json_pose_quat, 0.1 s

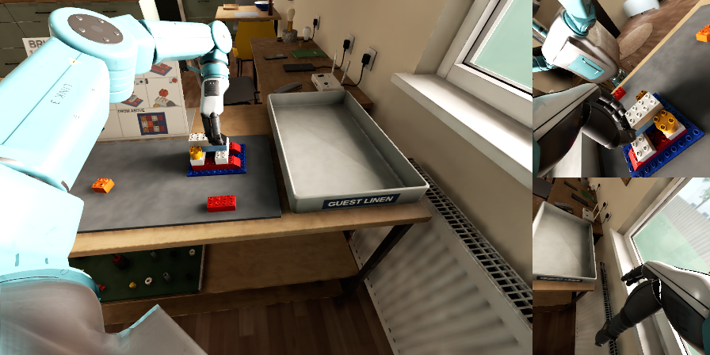R 465 -115 350, 0 0 -100, 100 0 0, 96, tips 15 -12 123, 21 106 124, 4 106 125. L 519 426 94, 0 -2 -100, 79 61 -2, 30, tips 15 -23 124, 21 -68 125, 4 -68 125. Base. Camera 196 46 427, 58 40 -71, 56 -83 0
{"right": {"position": [0.465, -0.115, 0.350], "rotation": [0.000, -0.707, -0.707, 0.000], "gripper": 0.096, "thumb": [0.015, -0.012, 0.123], "index": [0.021, 0.106, 0.124], "middle": [0.004, 0.106, 0.125]}, "left": {"position": [0.519, 0.426, 0.094], "rotation": [0.004, 0.441, 0.897, -0.011], "gripper": 0.030, "thumb": [0.015, -0.023, 0.124], "index": [0.021, -0.068, 0.125], "middle": [0.004, -0.068, 0.125]}, "base": [0.000, 0.000, 0.000]}

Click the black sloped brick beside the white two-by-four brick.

{"left": {"position": [0.519, 0.426, 0.100], "rotation": [0.004, 0.442, 0.897, -0.011], "gripper": 0.034, "thumb": [0.015, -0.022, 0.124], "index": [0.021, -0.070, 0.125], "middle": [0.004, -0.071, 0.125]}}
